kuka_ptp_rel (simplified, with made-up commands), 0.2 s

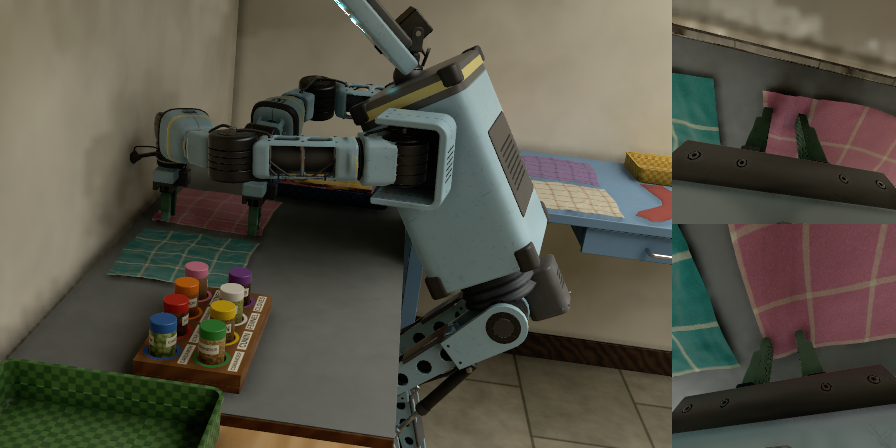R joints 122 -12 -99 80 -88 81 -101, 418 151 13, 0 0 -100, 22 -98 0, 30. L joints 118 27 -92 73 -93 85 -123, 622 181 13, 2 1 -100, 20 -98 0, 30. Torso joints 337. Base. Camera -239 1830 720, 25 -90 -35, -95 -30 11

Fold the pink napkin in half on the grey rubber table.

R: PTP_REL {A1 -0.05, A2 0.65, A3 0.08, A4 0.37, A5 0.27, A6 0.13, A7 -0.34}
R: GRIP(24.8)
L: PTP_REL {A1 -0.06, A2 -0.73, A3 0.13, A4 -0.94, A5 0.38, A6 0.27, A7 -0.21}
L: GRIP(25.1)
